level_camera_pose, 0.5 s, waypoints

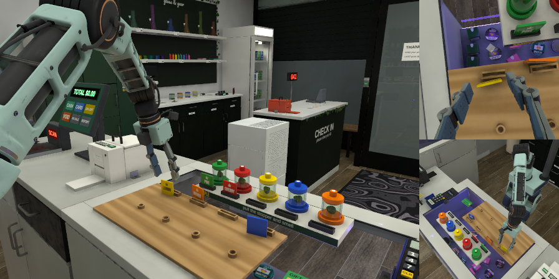R -144 331 864, 17 96 23, 83 -1 -56, 65. Base. Camera 420, 0 25 97, 100 1 0
R464583466517596523583499444065 B500500500

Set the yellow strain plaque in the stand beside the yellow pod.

R464591466516596524583500444065
